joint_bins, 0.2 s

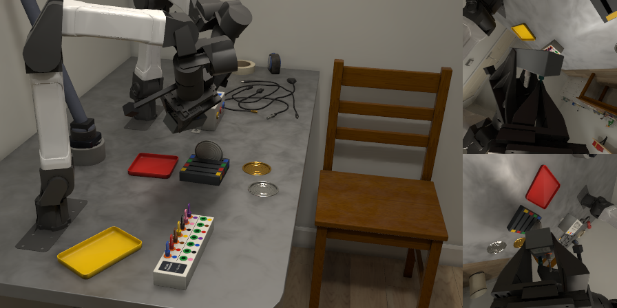R joints 24 0 98 71 53 -20, 270 -107 170, -11 60 -79, -71 50 49, 40. L joints 42 11 91 30 49 -4, 320 -78 199, -1 -86 -51, 90 22 -39, 2. Camera 594 -1229 656, -16 89 -43, 98 18 2

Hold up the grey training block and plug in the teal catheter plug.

123 131 128 134 120 103 101 125 135 123 132 111 119 0
